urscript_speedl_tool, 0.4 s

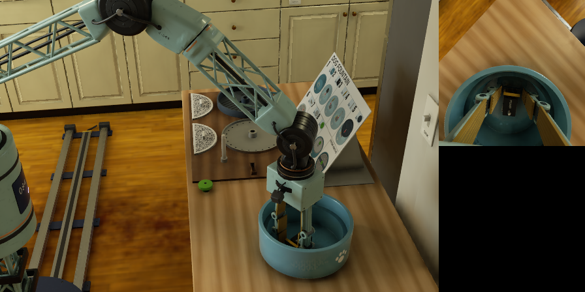R 155 1027 1081, 0 100 0, -66 0 75, 62. Base. Camera 1079, -2 55 83, 100 3 0

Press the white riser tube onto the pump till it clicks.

speedl(in_tool([0.000, 0.001, -0.035, 0.00, 0.00, 0.00]), a=5)
rq_move(166)
set_base([0.000, 0.000, 0.000])
